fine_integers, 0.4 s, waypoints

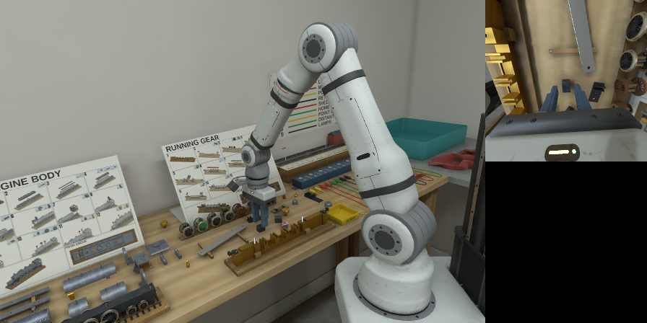R 368 -281 897, 0 1 -100, 67 -74 0, 32. Base. Camera 289 590 1403, 13 -94 -33, -99 -11 -9
36787,-28150,89750,-29250,-11350,-99,3150,0,0,0

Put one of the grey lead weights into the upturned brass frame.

36753,-28207,87766,-29351,-11163,-58,3150,4,0,-1
